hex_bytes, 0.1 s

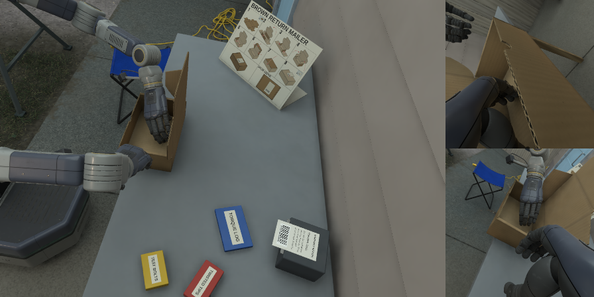R -137 723 465, -3 100 6, 22 -5 97, 48, tips 15 15 124, 21 78 125, 4 79 126, -12 79 121, -27 80 109. L -73 830 727, 45 89 -8, 11 4 99, 89, tips 8 5 124, 17 -100 124, 4 -98 125, -12 -98 122, -28 -99 105. Base. Camera 1663, 12 77 62, 99 -15 0

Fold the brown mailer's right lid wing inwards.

7B78007E67A182F8C27E880080080080080080080080080080080080080080080080080080080080080017C800800800800800800800800800800800800800800800800800800
